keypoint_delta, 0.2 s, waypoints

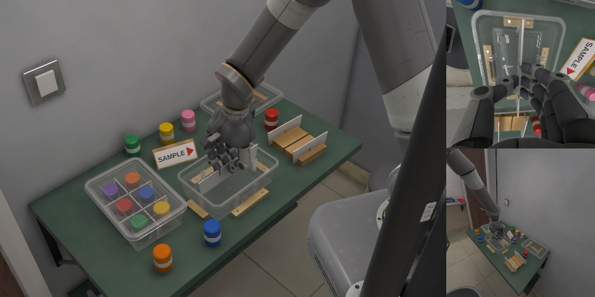R -2 834 873, -9 99 9, -68 -13 72, 0, tips 0 -14 175, 30 7 177, 0 7 177, -30 7 177. Base. Camera 930, -1 67 74, 100 2 0

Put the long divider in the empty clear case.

R501510499498500502498500502t500519490i500490495m500490495r500490495 B501500500
